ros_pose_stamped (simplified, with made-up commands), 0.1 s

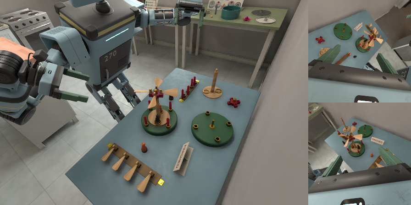R 380 -382 380, 51 62 -59, 77 -64 -1, 110. L 488 168 421, 29 -68 -67, -79 -56 22, 110. Base. Camera 850 -570 700, -47 54 -70, 81 58 -10
right_pose: {position: {x: 0.3802, y: -0.3823, z: 0.3802}, orientation: {x: -0.809, y: -0.376, z: -0.406, w: 0.196}}
right_gripper: {position: 0.1100}
left_pose: {position: {x: 0.4884, y: 0.1683, z: 0.4208}, orientation: {x: 0.832, y: -0.380, z: 0.299, w: 0.271}}
left_gripper: {position: 0.1100}
base: {forward: 0.0000, left: 0.0000, turn_left: 0.000}

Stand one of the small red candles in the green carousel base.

right_pose: {position: {x: 0.3801, y: -0.3828, z: 0.3803}, orientation: {x: -0.809, y: -0.376, z: -0.407, w: 0.196}}
left_pose: {position: {x: 0.4883, y: 0.1678, z: 0.4213}, orientation: {x: 0.832, y: -0.380, z: 0.299, w: 0.271}}
base: {forward: 0.0479, left: -0.0278, turn_left: -0.008}
